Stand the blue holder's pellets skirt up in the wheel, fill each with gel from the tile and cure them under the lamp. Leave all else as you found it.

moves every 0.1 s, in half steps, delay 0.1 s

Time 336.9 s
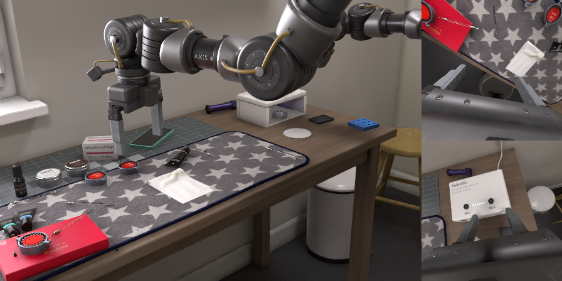C521 R570600636463582544577500564060e647550561 L464592483500600500550500586110e528542439

hold
hold
hold
hold
hold
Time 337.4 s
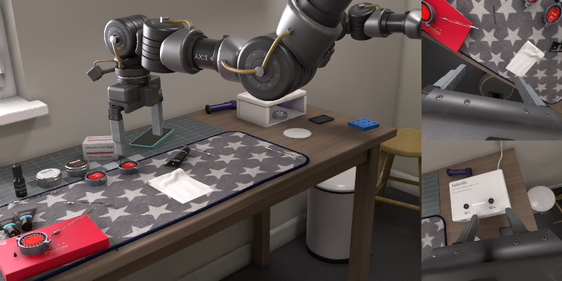C521 R570600636463582544577500564060e647550561 L464592483500600500550500586110e528542439

hold
hold
hold
hold
hold
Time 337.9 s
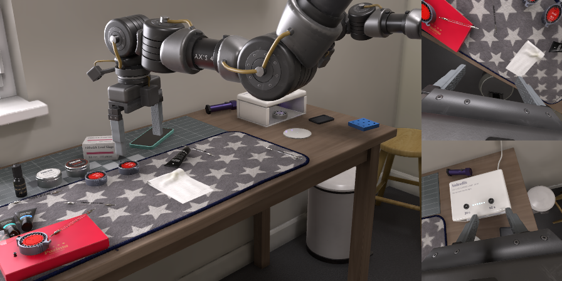C521 R570600636463582544577500564060e647550561 L464592483500600500550500586110e528542439

hold
hold
hold
hold
hold
